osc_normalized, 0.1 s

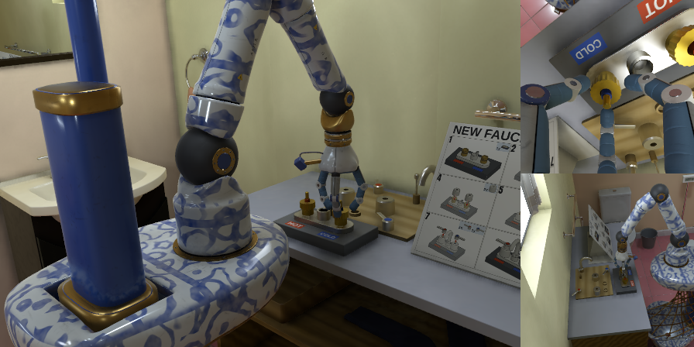R 409 -18 86, 1 0 -100, 88 48 0, 45, tips 0 -30 146, 27 15 147, -27 15 147. Base. Camera -497 -747 539, 64 70 -30, 72 -69 -7

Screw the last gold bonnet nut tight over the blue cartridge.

[0.000, 0.000, 0.002, 0.000, 0.002, 0.337, 0.36, 0.000, 0.000, 0.000, 0.000, 0.000, 0.000, 0.000, 0.000, 0.000, 0.000, 0.000, 0.000]
